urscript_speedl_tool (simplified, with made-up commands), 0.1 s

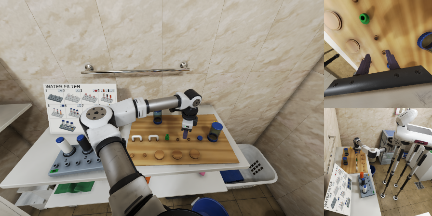R 125 526 435, -1 100 -1, 23 1 97, 44. Base. Head 20 39. Camera 1427, 0 63 78, 100 0 0

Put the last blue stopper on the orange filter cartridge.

speedl(in_tool([-0.198, 0.083, 0.053, 0.02, 0.03, 0.12]), a=5)
rq_move(154)
set_base([0.000, 0.000, 0.00])
set_head([0.00, 0.00])
